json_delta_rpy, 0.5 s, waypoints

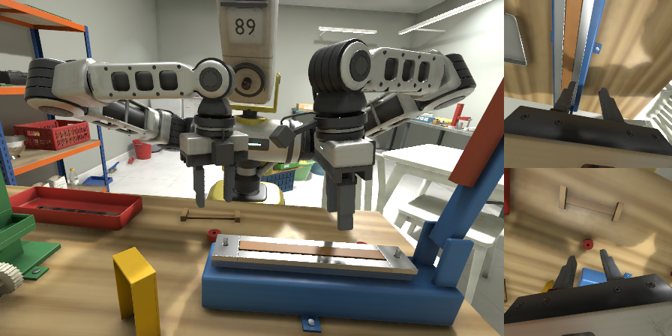R 331 -48 95, 0 1 -100, -53 85 1, 44. L 405 160 120, 0 18 -98, -100 -1 0, 44. Base. Camera 742 23 295, -95 -1 -32, -3 100 7

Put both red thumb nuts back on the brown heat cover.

{"right": {"position": {"x": -0.1, "y": -0.3, "z": -41.6}, "rotation": {"roll": 0.0, "pitch": -0.2, "yaw": -0.1}}, "left": {"position": {"x": -62.1, "y": 79.1, "z": -17.4}, "rotation": {"roll": 13.7, "pitch": 0.4, "yaw": 0.4}}, "base": {"forward": -0.1, "left": 0.0, "turn_left": 0.0}}
